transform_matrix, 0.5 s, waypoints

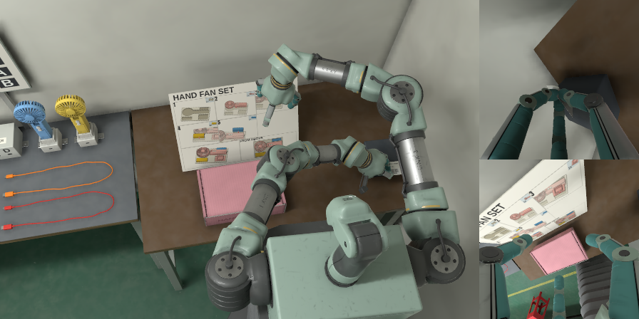R 577 43 1143, 12 8 -99, -82 -55 -14, 94, tips 0 -55 146, 48 27 147, -47 27 147. L 447 -336 897, 1 -68 -73, -1 73 -68, 0, tips 0 7 145, 5 -4 146, -5 -3 145. Base. Camera -180 218 2299, 46 -5 -89, -10 -99 0
right matrix: 0.556 -0.823 0.118 0.577 -0.831 -0.551 0.079 0.043 0.000 -0.143 -0.990 1.143; gripper: 0.094; thumb: 0.000 -0.055 0.146; index: 0.048 0.027 0.147; middle: -0.047 0.027 0.147
left matrix: -1.000 -0.010 0.013 0.447 -0.016 0.730 -0.684 -0.336 -0.003 -0.684 -0.730 0.897; gripper: 0.000; thumb: 0.000 0.007 0.145; index: 0.005 -0.004 0.146; middle: -0.005 -0.003 0.145
base: 0.000 0.000 0.000

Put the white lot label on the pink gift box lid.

right matrix: 0.557 -0.822 0.118 0.577 -0.831 -0.551 0.078 0.045 0.001 -0.141 -0.990 1.142; thumb: 0.000 -0.056 0.147; index: 0.047 0.027 0.147; middle: -0.048 0.028 0.147
left matrix: -1.000 -0.009 0.013 0.447 -0.015 0.681 -0.732 -0.339 -0.002 -0.732 -0.681 0.952; gripper: 0.027; thumb: 0.000 -0.015 0.131; index: -0.021 0.012 0.122; middle: 0.022 0.013 0.122
